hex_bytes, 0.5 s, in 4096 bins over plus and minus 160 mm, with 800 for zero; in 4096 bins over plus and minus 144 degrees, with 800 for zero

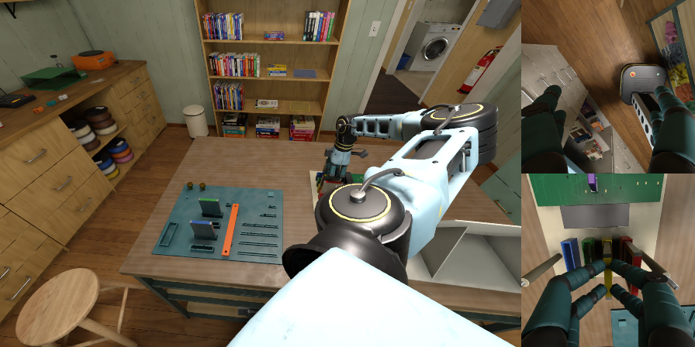R 284 546 555, -1 100 -1, -13 -1 -99, 2, tips 19 -10 129, 19 9 130, -19 10 130, -19 -9 130. L -409 431 -232, 0 100 0, 58 0 82, 112, tips 19 66 131, 19 -66 131, -19 -66 131, -19 66 131. Base. Head -55 44. Camera 661, 0 70 72, 100 0 0

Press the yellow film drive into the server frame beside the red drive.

7F28087C1800800800E408006788C3800A37980800A1C9638005DF96F802804800800800800000800800800800800800800800800800800800800800800800800
